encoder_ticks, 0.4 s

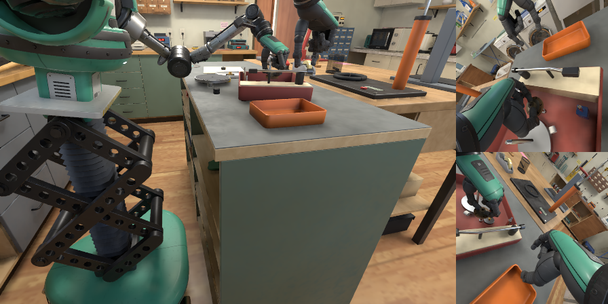R joints 113 48 -98 100 81 -59 33, 581 -121 993, -1 1 -100, 91 41 0, 35, tips 15 12 124, 15 81 126, 6 43 74, -10 40 66, -21 39 60. L joints 54 17 -23 89 56 -89 -28, 582 75 920, 2 -5 -100, -48 87 -5, 3, tips 18 -33 106, 19 -59 108, 6 -45 63, -10 -42 56, -22 -41 51. Torso joints 214. Base. Camera 233 -687 1057, 21 86 -47, 97 -24 1
3334,2594,937,3189,2971,1380,2421,35,15,12,124,15,81,126,6,43,74,-10,40,66,-21,39,60,2665,2243,1783,3057,2685,1037,1727,3,18,-33,106,19,-59,108,6,-45,63,-10,-42,56,-22,-41,51,214,0,0,2048

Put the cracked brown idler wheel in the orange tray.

3334,2594,937,3189,2971,1380,2421,35,15,13,124,15,82,126,6,43,74,-10,40,66,-22,40,59,2671,2243,1785,3060,2688,1029,1731,0,18,-41,103,20,-50,103,6,-44,63,-10,-43,56,-22,-42,51,214,0,0,2048
